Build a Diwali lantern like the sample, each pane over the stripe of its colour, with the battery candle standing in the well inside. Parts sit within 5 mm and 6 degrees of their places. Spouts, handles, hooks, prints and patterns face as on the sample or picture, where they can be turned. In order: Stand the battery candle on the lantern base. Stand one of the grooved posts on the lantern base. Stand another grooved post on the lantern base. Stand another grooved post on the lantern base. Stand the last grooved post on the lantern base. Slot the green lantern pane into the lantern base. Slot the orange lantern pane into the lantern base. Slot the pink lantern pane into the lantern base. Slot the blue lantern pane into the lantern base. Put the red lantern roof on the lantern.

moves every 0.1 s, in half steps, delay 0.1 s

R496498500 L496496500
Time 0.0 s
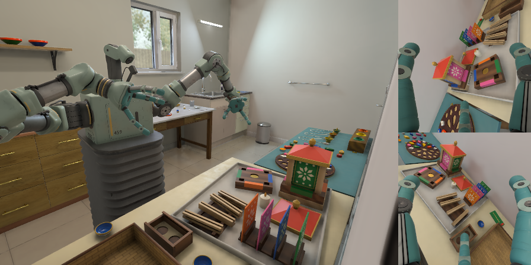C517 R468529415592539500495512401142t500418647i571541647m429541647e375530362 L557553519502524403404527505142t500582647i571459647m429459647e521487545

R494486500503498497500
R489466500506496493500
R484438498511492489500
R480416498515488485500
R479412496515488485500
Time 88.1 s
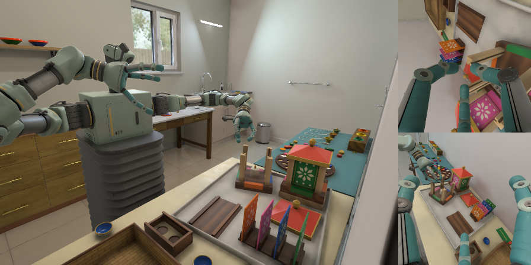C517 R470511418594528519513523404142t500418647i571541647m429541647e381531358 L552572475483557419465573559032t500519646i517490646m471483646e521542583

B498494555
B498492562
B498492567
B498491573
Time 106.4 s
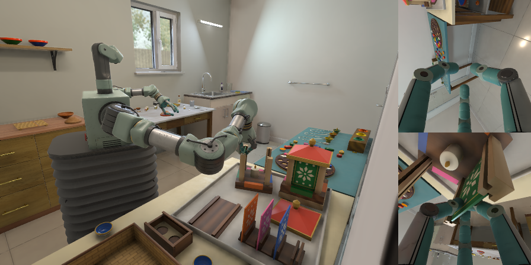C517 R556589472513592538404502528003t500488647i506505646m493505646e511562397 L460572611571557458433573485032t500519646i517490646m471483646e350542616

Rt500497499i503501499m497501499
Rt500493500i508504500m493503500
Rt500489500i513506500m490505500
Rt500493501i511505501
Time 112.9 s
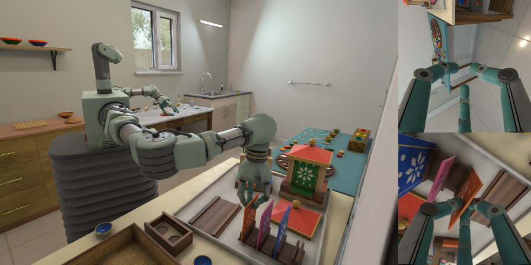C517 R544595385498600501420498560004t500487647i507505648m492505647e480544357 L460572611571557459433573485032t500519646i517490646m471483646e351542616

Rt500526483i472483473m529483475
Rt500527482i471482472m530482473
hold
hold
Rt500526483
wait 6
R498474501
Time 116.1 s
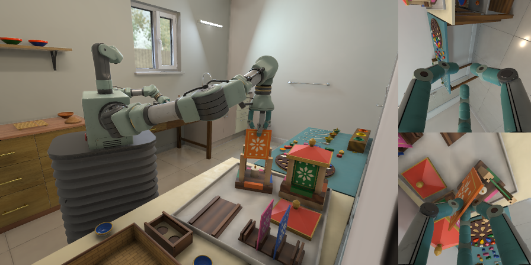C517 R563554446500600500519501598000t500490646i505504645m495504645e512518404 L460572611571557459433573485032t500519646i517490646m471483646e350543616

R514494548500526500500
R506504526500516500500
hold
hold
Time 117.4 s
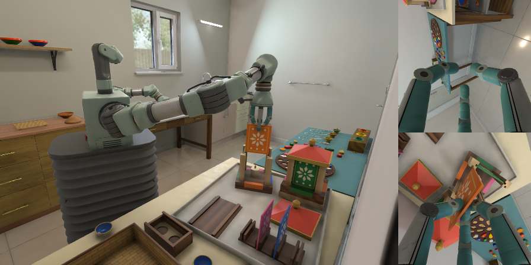C517 R565554453500600499531501595000t500490646i505504645m495504645e514518411 L460572611571557458433573485032t500519646i517490646m471483646e350543616

hold
hold
R497504499
R497510497
R497514497
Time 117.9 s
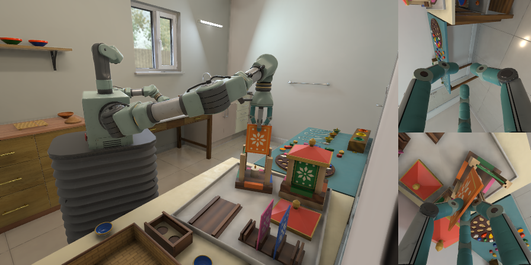C517 R565555453500600499531501595000t500490646i505504645m495504645e514518411 L460572611571557458433573485032t500519646i517490646m471483646e350543616

R498514496
R499514498
R499514498
R497514499
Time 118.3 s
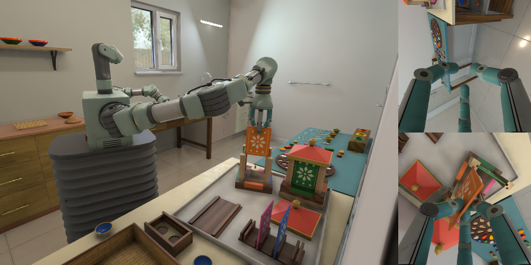C517 R565557453500600499531501595000t500490646i505504645m495504645e514520410 L460572611571557458433573485032t500519646i517490646m471483646e350543616

R497514497
R497510497
R498506496
hold
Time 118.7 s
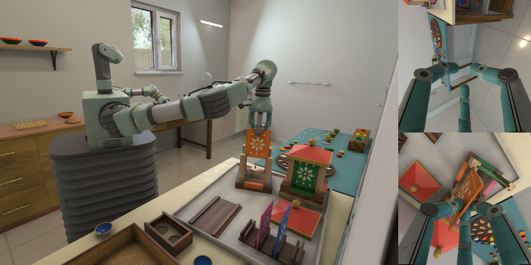C517 R565559453500600499531501595000t500490646i505504645m495504645e514522409 L460572611571557458433573485032t500519646i517490646m471483646e350543616

hold
hold
R497520499
R498544501
R498570501
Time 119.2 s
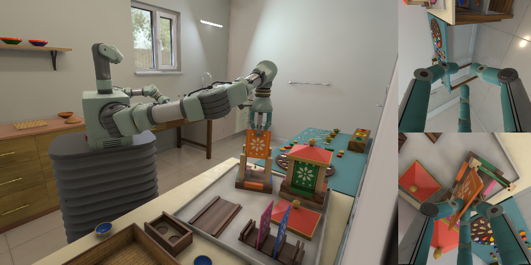C517 R565561453500600499531501595000t500490646i505504645m495504645e515523409 L460572611571557458433573485032t500519646i517490646m471483646e350543616

R500584500500498500500
R500590500
R500592500
R499588503502498499500
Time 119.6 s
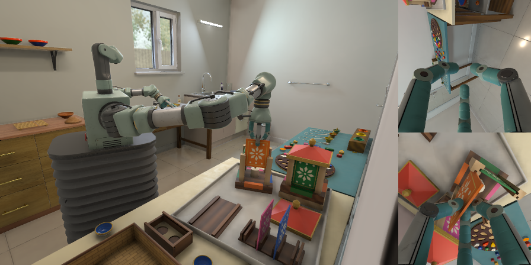C517 R566574453500600499530501595000t500490646i505504646m495504645e516532406 L460572611571557458433573485032t500519646i517490646m471483646e350543616

R499580503
R498564501502498499500
R498546501
R497526499
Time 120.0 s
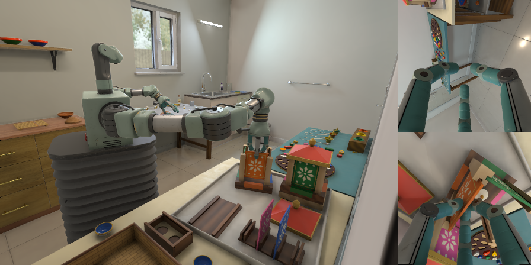C517 R566587454500600499529501596000t500490646i505504645m495504645e516540405 L460572611571557458433573485032t500519646i517490646m471483646e350543616

R497512499
hold
hold
hold
Rt500514493i484490489m516490489
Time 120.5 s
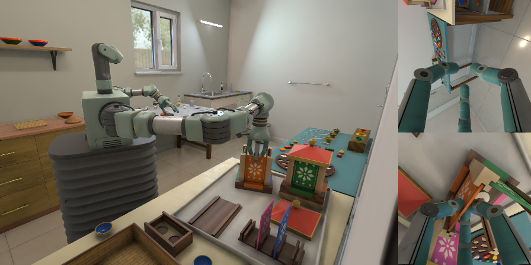C517 R566589454500600500529500596000t500490646i505504646m494504645e516541405 L460572611571557458433573485032t500519646i517490646m471483646e350543616

Rt500499500i499500500m501500500
Rt500498500i501501500m499501500
Rt500498500i502501500m498501500
Rt500497499i503501499m497501499
Rt500493500i508504500m493504500
Rt500489500i511505500m490505501
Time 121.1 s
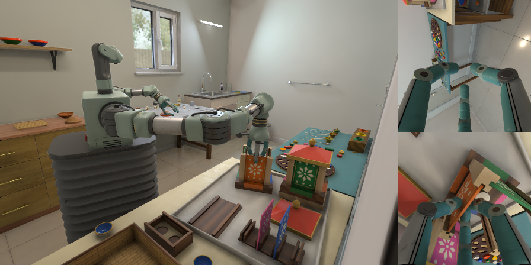C517 R566589454500600500529500596007t500486646i508506646m492506645e516541405 L460572611571557458433573485032t500519646i517490646m471483646e350543616

Rt500493500
Rt500497500m494503501
hold
hold
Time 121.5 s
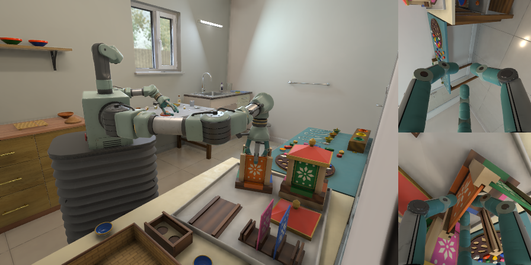C517 R566589454500600500529500596027t500478646i518510646m482511647e516541405 L460572611571557458433573485032t500519646i517490646m471483646e350543616

Rm499500500
Ri501500500
hold
R499486498
R500464500
R496444486
R493434462499498503500
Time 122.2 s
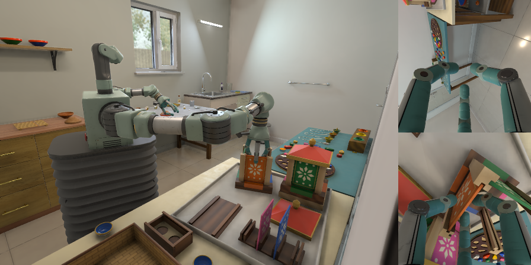C517 R566587454500600500529500596028t500478646i519511646m481511647e516539405 L460572611571557458433573485032t500519646i517490646m471483646e350543616

R488446425495496504500
R483468392494494507500
R481492367492492508500
R479504357493492509500
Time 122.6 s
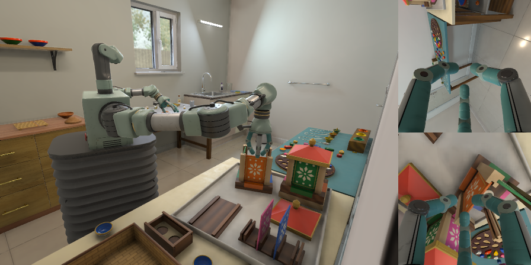C517 R564579443498600497527503596028t500478646i519511646m481511647e512534397 L460572611571557458433573485032t500519646i517490646m471483646e350543616

R480508354493490509500
R479508355493490509500
R479510355493490509500
R479510355492492508500
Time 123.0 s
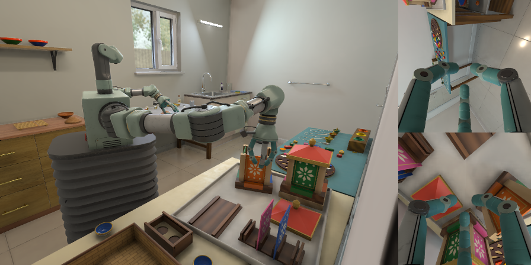C517 R561581420493600494521508597028t500478646i519511646m481511647e506534384 L460572611571557459433573485032t500519646i517490646m471483646e350543616

R478510353492492508500
R478510353492492508500
R479508357493492509500
R480508363493492509500
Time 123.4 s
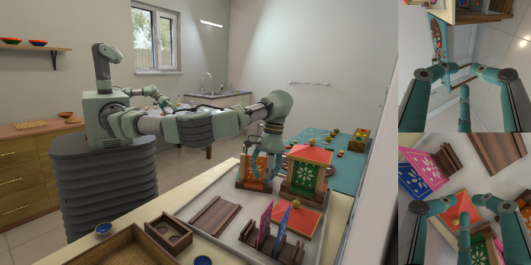C517 R558583397490599490516512598028t500478646i519511646m481511647e499534375 L460572611571557458433573485032t500519646i517490646m471483646e350543616

R480506380492492508500
R484504405493494505500
R488502436495496504500
R494500464
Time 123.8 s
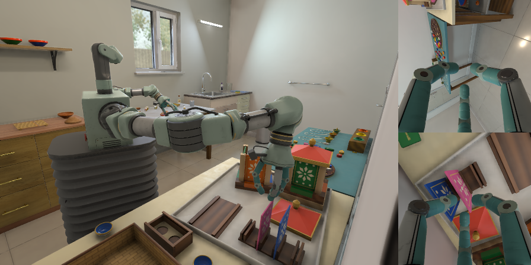C517 R555584378486598486512516598028t500478646i519511646m481511647e495534371 L460572611571557459433573485032t500519646i517490646m471483646e350543616

hold
hold
hold
hold
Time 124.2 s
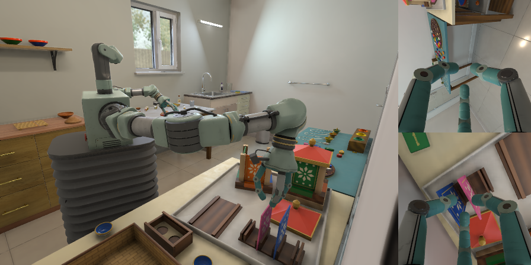C517 R555584375485598485511517598028t500478646i519511646m481511647e495534370 L460572611571557459433573485032t500519646i517490646m471483646e351543616

hold
R496496502
R497496503
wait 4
R496514500499500498500t500504500i496498500m504498500
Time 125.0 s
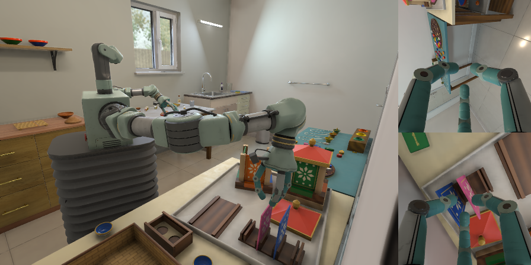C517 R555584375485598485511517598028t500478646i519511646m481511647e495534370 L460572611571557459433573485032t500519646i517490646m471483646e350543616

R496530500499498498500
R496544500t500504500m504497500
R496548500t500504500i496498500m505497500
R496544502t500504500i496498500
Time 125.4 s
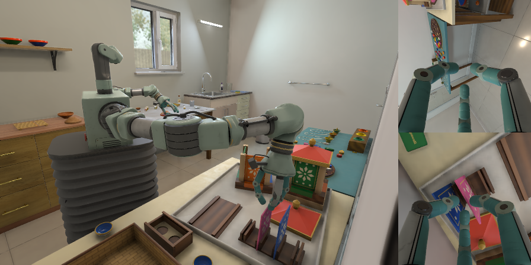C517 R555590375486598485511517598018t500482646i515509646m486508647e494537369 L460572611571557459433573485032t500519646i517490646m471483646e350543616

R496538502t500504500i496498500m505498500
R496524500t500504500i496498500m505497500
R497512499t500504500i496498500m505497500
Rt500504500i496498500m505497500
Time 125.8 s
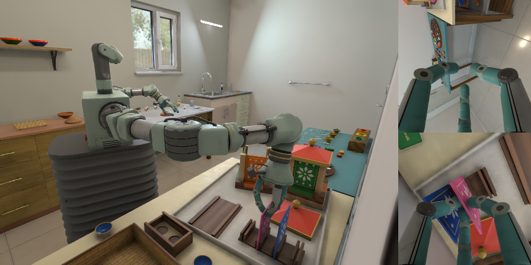C517 R554595375486598484511517598008t500487646i511506647m491505647e494539369 L460572611571557459433573485032t500519646i517490646m471483646e350543616

Rt500504500i500500499m501500499
Rt500505500i500500499
Rt500505500m500501499
Rt500504498i493496497m506497497
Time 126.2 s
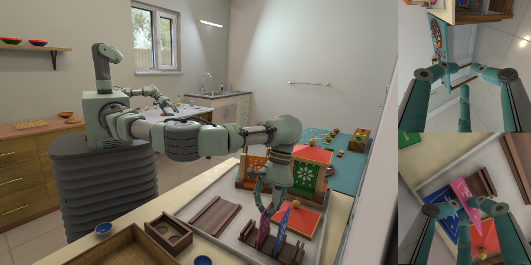C517 R554595375486598485511517598005t500492647i512507647m492505646e494539369 L460572611571557459433573485032t500519646i517490646m471483646e350543616

Rt500512492i480488488m519489488
Rt500520485i470482476m529483476
Rt500524483i468481473m530483473
R497484499m530484473
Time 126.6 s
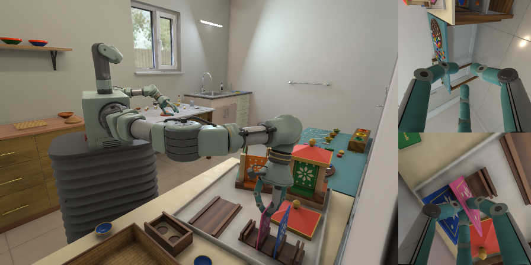C517 R554595375486598485511517598000t500493645i509505646m495502645e494539369 L460572611571557459433573485032t500519646i517490646m471483646e351543616

R497462499i470482474
R498428501
R498396501
R500376515500494500500e509434522
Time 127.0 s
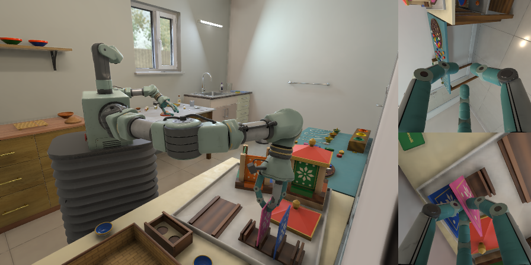C517 R554587375486598485511517598000t500494645i509505646m495502645e494536369 L460572611571557459433573485032t500519646i517490646m471483646e350543616

R503372533500484500500e513418531
R508388560499470498500e518420538
R511414578499460498500
R514442590500452500500
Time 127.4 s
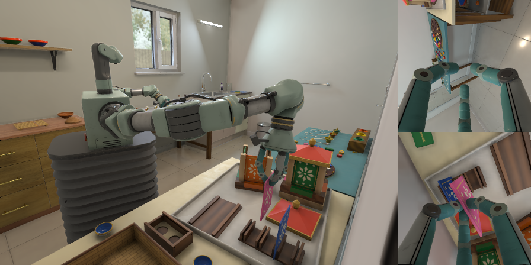C517 R556569383489598483498517599000t500494645i509505646m495502645e496524374 L460572611571557459433573485032t500519646i517490646m471483646e350543616

R516462595500450500500
R517472597500450500500
R517476597500450500500
R515476598500448500500
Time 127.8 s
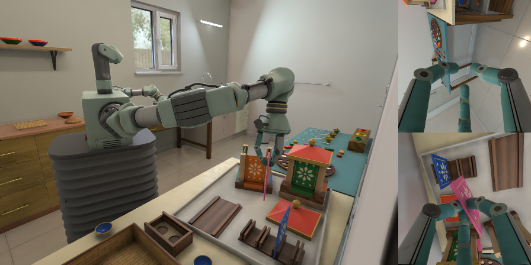C517 R559564398494598480472517594000t500494645i509505646m495502645e500520380 L460572611571557459433573485032t500519646i517490646m471483646e351543616

R515476598502448499500
R515476598502448499500
R516478595502450499500
R516476595502450499500
